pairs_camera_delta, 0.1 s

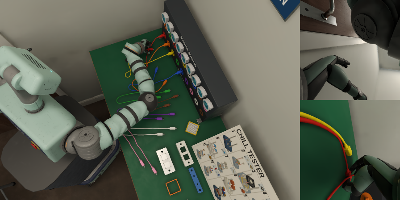R 7 -291 1224, 64 23 73, -1 -95 31, 3, tips 14 27 91, 16 48 92, 6 37 59. L -519 -188 982, 69 -28 -67, 62 70 35, 81, tips 13 10 103, 18 -89 104, 3 -90 105. Base. Camera 1875, 0 -31 -95

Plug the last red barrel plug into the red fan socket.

R: position x=+0 y=+0 z=+1 grip=-3 thumb thumb_x=+4 thumb_y=+23 thumb_z=-15 index index_x=+5 index_y=-22 index_z=-17 middle middle_x=+0 middle_y=+0 middle_z=-3 | L: position x=+0 y=+0 z=+0 thumb thumb_x=+0 thumb_y=+0 thumb_z=+0 index index_x=+0 index_y=+0 index_z=+0 middle middle_x=+0 middle_y=+0 middle_z=+0 | base forward=+0 left=+0 turn_left=+0.0
